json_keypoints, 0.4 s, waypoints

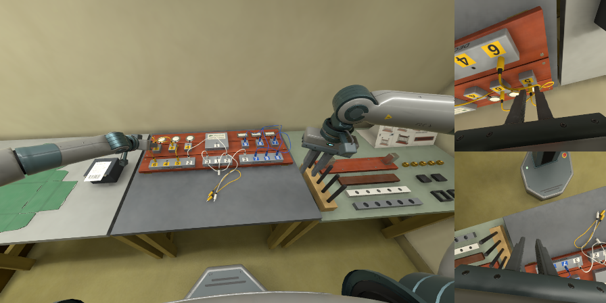R 434 -321 242, 0 0 -100, 42 91 0, 26. L 769 360 94, 69 -10 -72, 18 98 3, 21. Base. Camera 136 -6 682, 68 -5 -73, -8 -100 0
{"right": {"points": [433.8, -320.9, 361.9, 424.2, -341.7, 241.8, 443.7, -299.8, 241.9]}, "left": {"points": [687.2, 371.9, 180.8, 773.1, 379.7, 95.0, 765.9, 339.8, 93.7]}, "base": [0.0, 0.0, 0.000]}

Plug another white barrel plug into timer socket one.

{"right": {"points": [432.9, -320.9, 362.3, 423.4, -341.5, 242.2, 442.9, -299.6, 242.4]}, "left": {"points": [569.3, 390.3, 304.7, 655.3, 398.0, 218.9, 648.0, 358.1, 217.7]}, "base": [0.0, -0.1, 0.000]}
